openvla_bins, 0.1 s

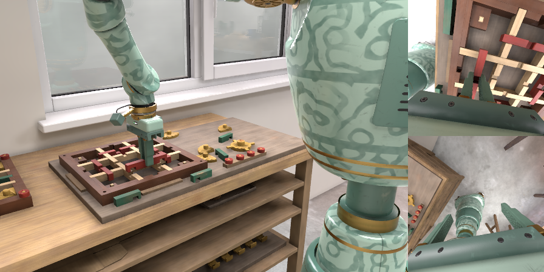R 540 -216 1018, 1 94 33, 100 0 -3, 110. L -151 63 934, 2 94 33, -63 -24 74, 13. Base. Camera 438, -1 -94 -33

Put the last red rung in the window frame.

128 128 128 128 128 128 255 128 128 128 128 128 128 1 128 128 128
